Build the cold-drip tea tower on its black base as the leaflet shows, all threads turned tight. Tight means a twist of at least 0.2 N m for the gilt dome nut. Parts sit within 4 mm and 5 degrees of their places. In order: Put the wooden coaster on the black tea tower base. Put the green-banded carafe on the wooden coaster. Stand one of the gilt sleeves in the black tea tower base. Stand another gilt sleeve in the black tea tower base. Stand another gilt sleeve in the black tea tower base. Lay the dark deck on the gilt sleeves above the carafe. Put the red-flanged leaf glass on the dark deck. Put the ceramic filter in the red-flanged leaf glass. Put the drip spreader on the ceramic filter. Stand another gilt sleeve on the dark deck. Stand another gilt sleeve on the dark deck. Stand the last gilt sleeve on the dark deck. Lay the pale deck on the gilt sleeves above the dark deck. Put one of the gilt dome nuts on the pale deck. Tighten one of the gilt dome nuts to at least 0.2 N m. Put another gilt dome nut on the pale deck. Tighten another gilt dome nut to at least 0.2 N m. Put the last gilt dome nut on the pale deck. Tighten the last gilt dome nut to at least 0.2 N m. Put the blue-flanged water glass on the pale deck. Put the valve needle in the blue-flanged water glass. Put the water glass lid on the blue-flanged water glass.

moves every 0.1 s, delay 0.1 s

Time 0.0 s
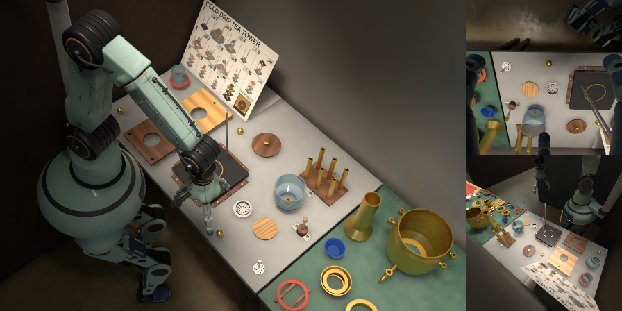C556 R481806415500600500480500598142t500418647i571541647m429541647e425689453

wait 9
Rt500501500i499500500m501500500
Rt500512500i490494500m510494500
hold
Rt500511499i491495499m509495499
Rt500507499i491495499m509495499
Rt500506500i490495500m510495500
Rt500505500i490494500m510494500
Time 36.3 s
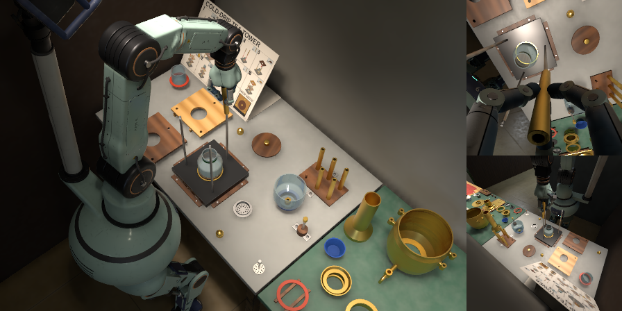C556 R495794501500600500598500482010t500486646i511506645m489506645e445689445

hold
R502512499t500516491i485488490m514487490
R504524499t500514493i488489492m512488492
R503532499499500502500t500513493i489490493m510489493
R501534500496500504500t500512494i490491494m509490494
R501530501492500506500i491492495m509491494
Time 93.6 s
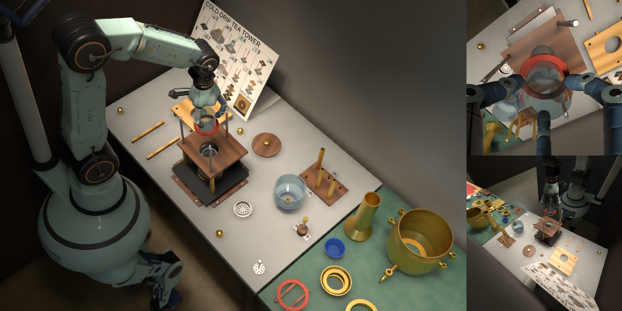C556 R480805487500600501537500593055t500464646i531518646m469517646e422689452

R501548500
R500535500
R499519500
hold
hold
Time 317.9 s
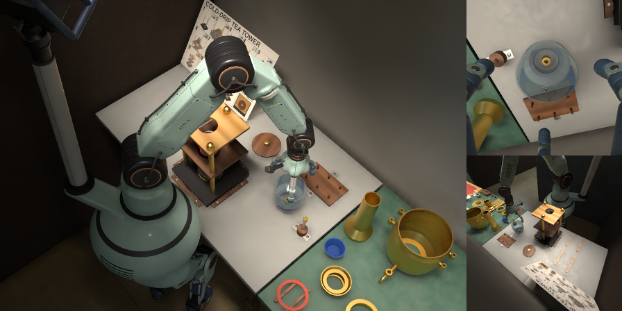C556 R548842457500600500512500599128t500428647i562536647m438536647e498709454

R501524504
R502536506i497498500m504497500
R502538504t500502500i496498500m504498500
R501530501t500502500i496498500m505498500
R500515499t500498500i496498500m505498500
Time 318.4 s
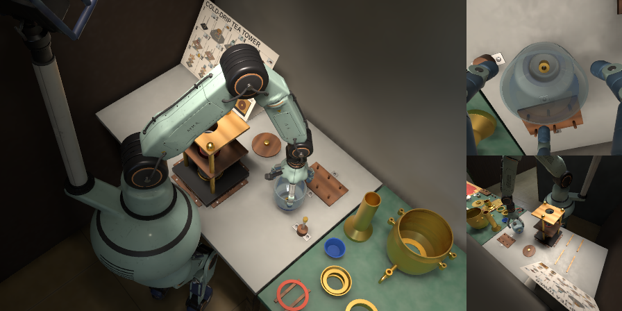C556 R549858459500600500512500599115t500434647i557533647m444532647e509719457

Rt500496500i496498500m504497500
Ri496498500m504497500
Rt500498500i496498500m504497500
Ri496498500m505497500
Ri496497500m500501500
Rt500507500i497498500m504498500
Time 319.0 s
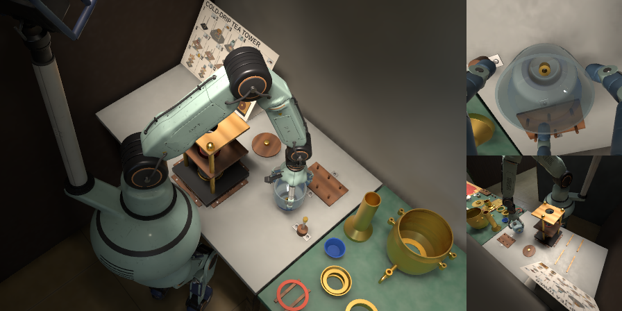C556 R549859459500600500512500599111t500430647i552530647m448529646e509720457

Rt500512500i490494500m511494500
Rt500518500i482490499m520489499
Rt500518500i477487498m524487498
Ri477488498
R499500500m523488498
Ri477489498
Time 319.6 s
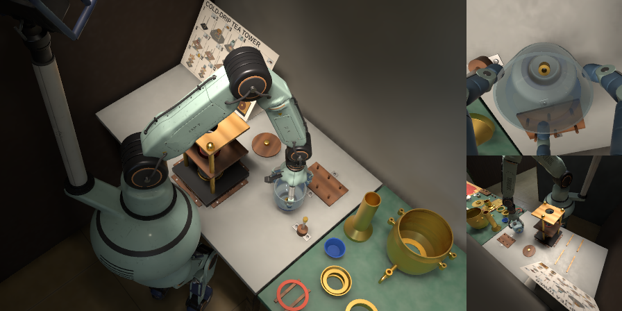C556 R549859459500600500512500599101t500440647i551528646m450527646e509719457

hold
R500493501m523489498
R498477502
R495460505500498500500
R489446510500494500500
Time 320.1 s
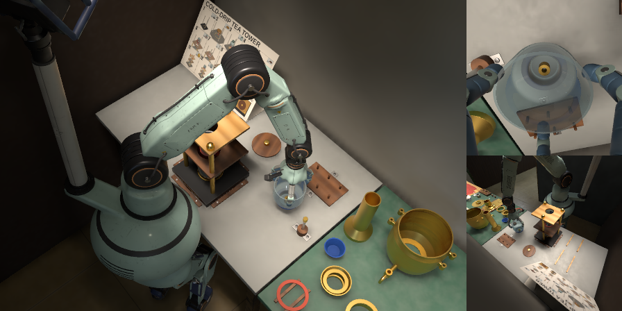C556 R548853459500600500512500599101t500440647i551528646m450527647e503713456

R483439515500491500500
R482437517500491500500
R482439516500491501500
R482438517500490501500
R482437517500490501500
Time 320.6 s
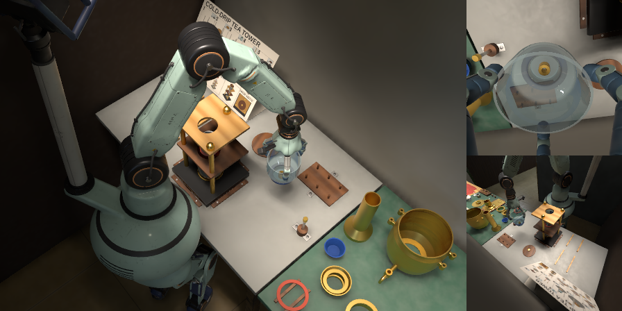C556 R539820467501600500496500600101t500440647i551528646m451527647e476695454

R481437517500491501500
R481437518500490501500
R480439518500490501500
R475442519500488500500
R466449522500485500500
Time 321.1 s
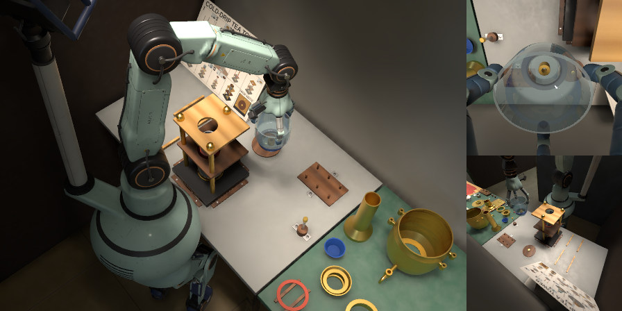C556 R528786477501600500477500597101t500440647i551528646m451527647e452688447

R457459525500483501500
R448468526500481501500i476490498m524490497
R442480521501479501500
R437489512501478501500
R438502504500480502500
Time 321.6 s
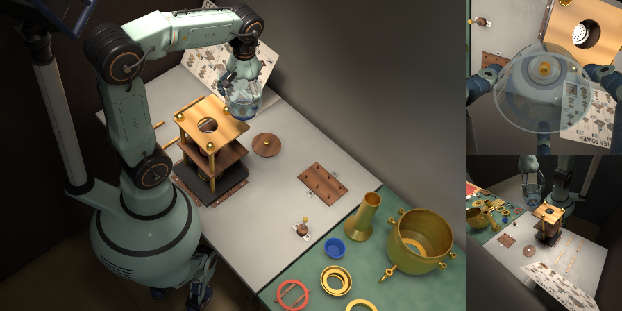C556 R502769489501600500445501584100t500440647i551528646m451528646e433687433

R446516499500483502500
R461526498500488501500
R481531499501494501500
R495527500
R500514501
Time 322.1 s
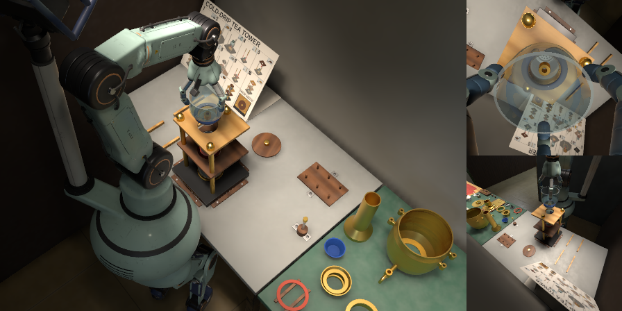C556 R481780488501600500428501570100t500440647i551528646m451528646e430688425

hold
R499499500
hold
hold
R502504501
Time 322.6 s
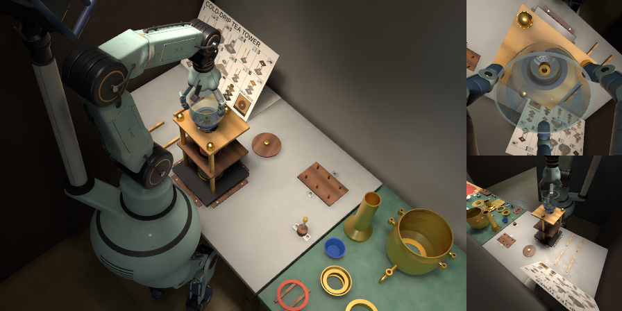C556 R481782488500600500428500570100t500440647i551528646m451528646e430687425

R502509501
R501511501
R500512501
R500513500
R500512500
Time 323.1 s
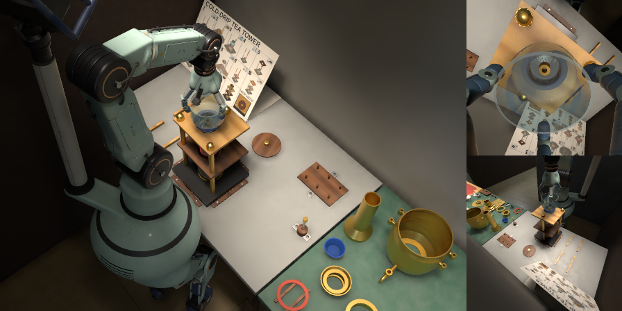C556 R481788489500600500428500570100t500440647i551528646m451528646e433687428

R500507500
hold
hold
R500501500t500510501i481493500m518493499
Rt500503500i494498500m506498500
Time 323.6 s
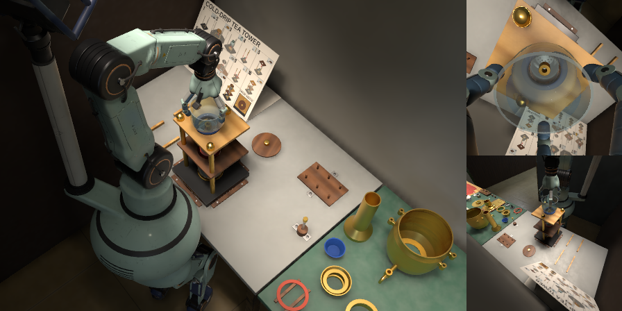C556 R481791489500600500428500570101t500440647i551528647m451528646e434687429

R500501500t500499500i501500500m499500500
R500499500t500496500i503501500m497501500
R500492500t500495500i504502500m496502500
R500485499t500492500i507504500m492505500
R500484499t500496500i505504500
R500485500i503503500m496503500
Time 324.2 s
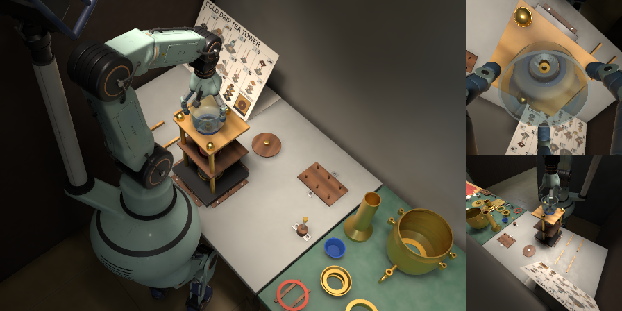C556 R481787489500600500428500570115t500433647i557532647m444532647e432687427

R500491501i500501500
hold
hold
hold
R515492499499505500500t500506500i495498500m505497500
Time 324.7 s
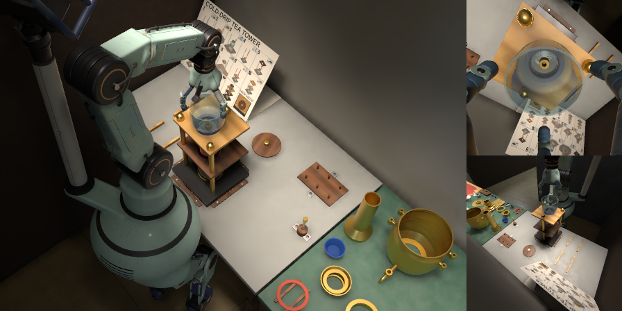C556 R481784489500600500428500570118t500433647i558533647m442533647e431687426

R533485498499511500500t500512500i490494500m510494500
R549485496500516500500i490494500m510494500
R559488493500520500500t500508500i490494500m510494500
R561499487500521500500i490494500m511494500
R559513480499520499500t500503500i490494500m511494500
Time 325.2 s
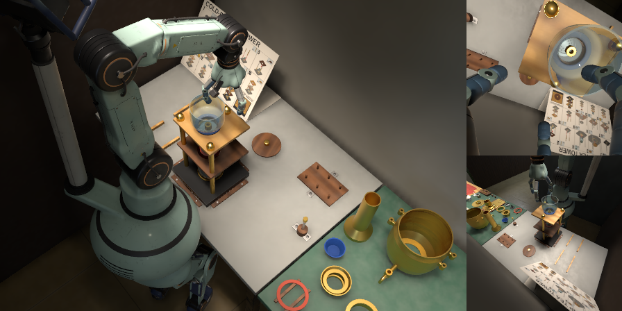C556 R504777486499600500449499586093t500445647i547527647m453527647e439687440

R550529471499518499500t500505500i490494500m511494500
R538541466500517499500t500507500i489494500m510494500
R531546463500516498500t500508500i489494500m510494500
R529548462499515498500t500511500i490495500m509495500
R529548463499515499500t500512500i495498500m505498500
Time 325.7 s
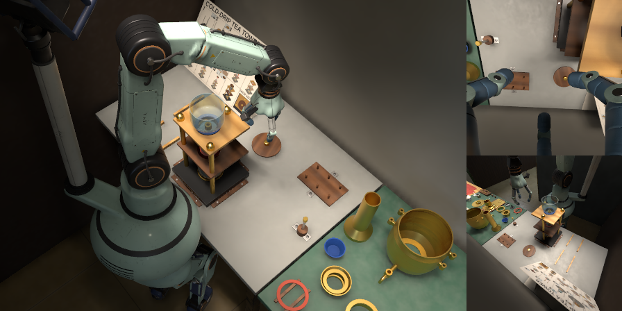C556 R527796469499600501480499598064t500453647i532518647m468518647e459689449

R529549463499515499500t500512500i496498500m503498500
R529548463499515499500t500504499i495497499m505497499
R529548462499516499500t500511496i484490494m516490494
R529548463499515499500t500505499i495497499m505497499
R528548463499515499500t500513496i489493495m511494495
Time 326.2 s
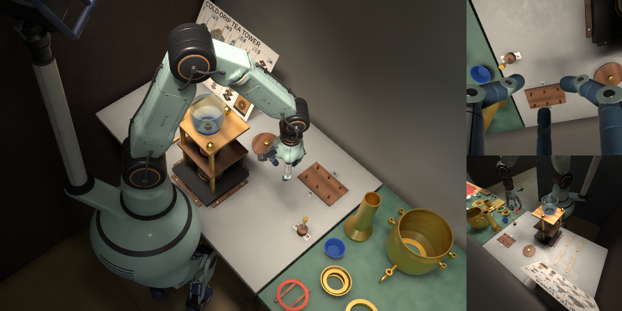C556 R543822449499600501509500600035t500469645i520511644m480511644e486699448

R528548463499515499500t500499502i509505503m491505503
R528547464499514499500
R523538471499512498500
R516528478499509498500
R508515489500505499500
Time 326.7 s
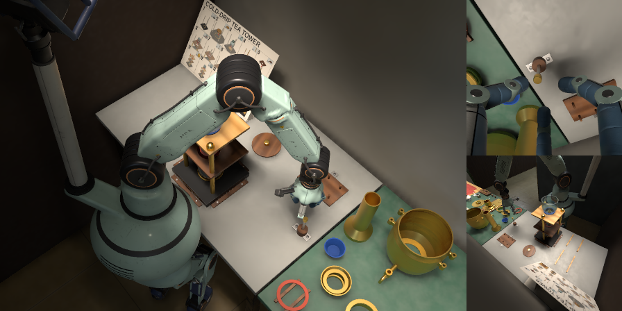C556 R557845431499600500533500594044t500470647i526515646m474515646e507714440

hold
hold
hold
R502513504t500506500i495497500m505497500
R504526506t500512500i490494500m510494500
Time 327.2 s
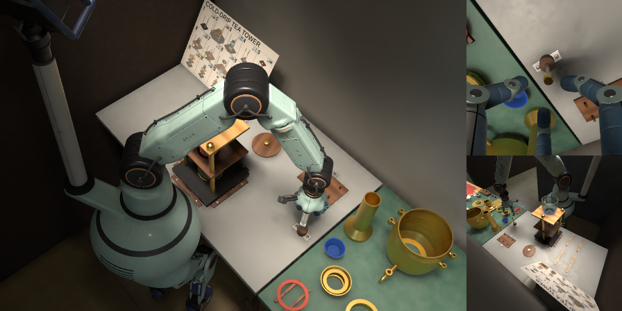C556 R559848429500600500536500593045t500470647i527515647m473515646e510717439

R503529505t500512500i490494500m510494500
R501525502t500513500i489494500m511494500
R500515500t500502499i496498499m504498499
Rt500506497i492496496m508496496
R500500500t500504500i496498500m504498500
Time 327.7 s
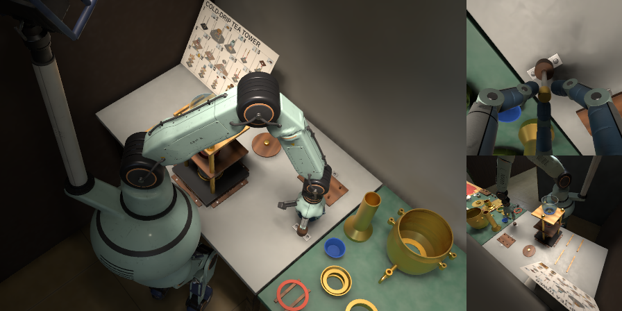C556 R560860431500600500536500593017t500484646i515508646m485508646e516723440

Rt500503501
R500500500499500500500t500501499i497498499m503498499
Rt500508495i488493492m512493492
Rt500514490i480488485m520489485
Rt500515491
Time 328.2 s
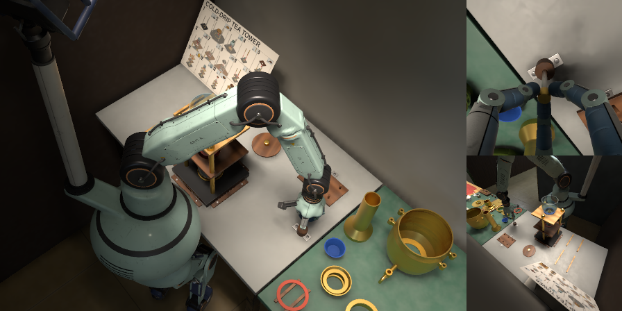C556 R560860431500600499536501593012t500486646i512507646m488507646e516723440

Rt500514492i481491487m518490488
hold
Rm517490489
hold
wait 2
R500485500
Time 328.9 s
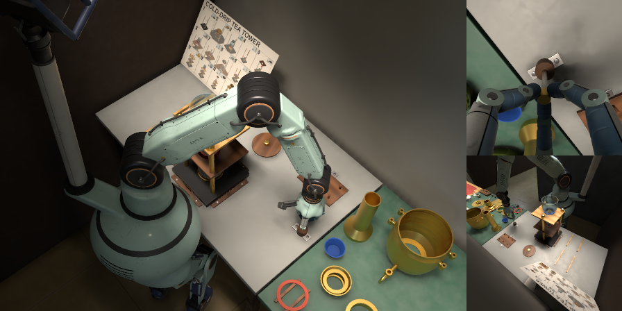C556 R560860431500600499536501593010t500487645i512506645m489506645e516723440

R499469501
R494460506500497500500
R488455513500494500500
R480453523500491500500
R472453530500488501500
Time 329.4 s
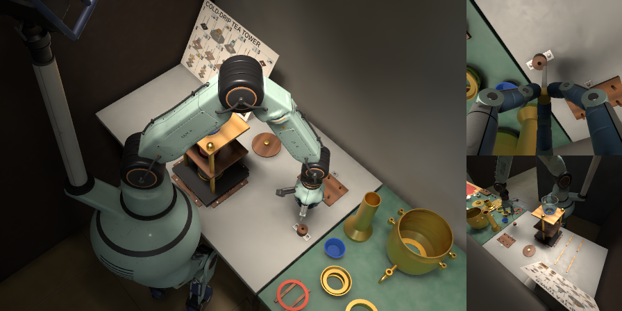C556 R555839437501600499528500596010t500487645i512506645m489506645e500708444

R469454532500487501500
R470454533500486501500
R470454533501486501500
R470453533501486501500
R469453533500486501500
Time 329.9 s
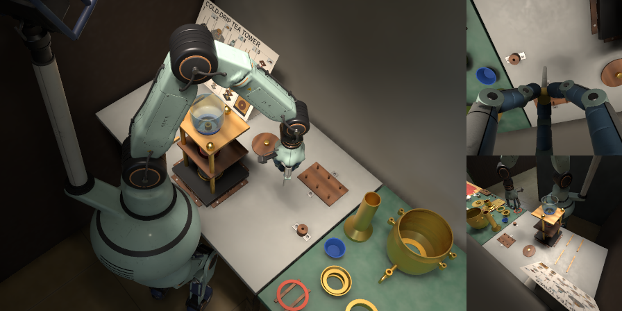C556 R538813455501600500503500600010t500487645i512506645m489506645e473693449

R469453534500486501500
R469454534501487501500
R469453533501486501500t500513493i480492488m516489489
R470454533500486501500
R470453534500486502500
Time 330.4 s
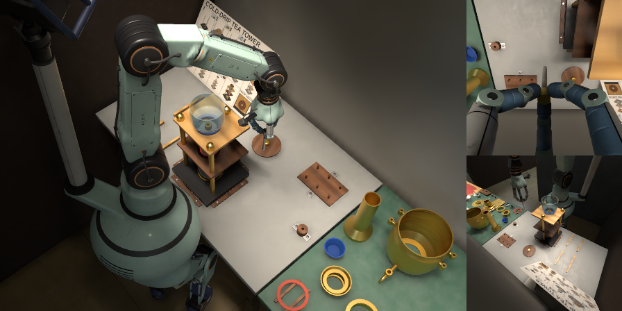C556 R521788472501600499477501597010t500487645i511506645m489506645e447687445

R470453534500486502500
R469454533501486501500
R467454531501486501500
R463456527501486501500
R456462518500485501500
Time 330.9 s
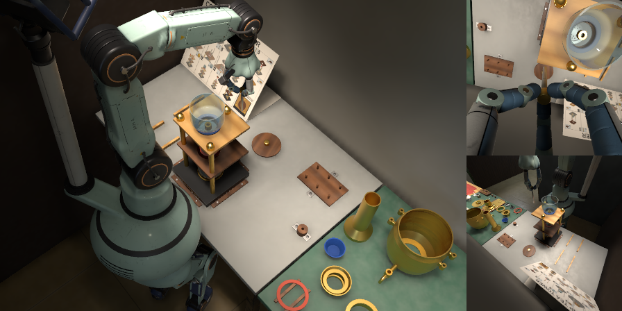C556 R505765488501600499455501589010t500487645i511506645m489506645e437687439

R451469509500484502500
R455481503501485502500
R465495500501489501500
R479514500500493501500
R491532501
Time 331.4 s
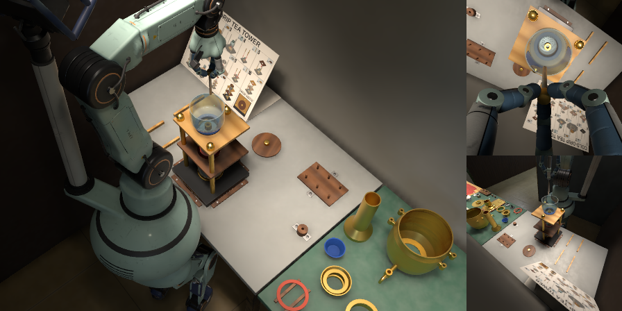C556 R483757491501600500434501575010t500487645i511506645m489506645e429688423

R498548501
R500556500
R500549500
R500536500
R500519500
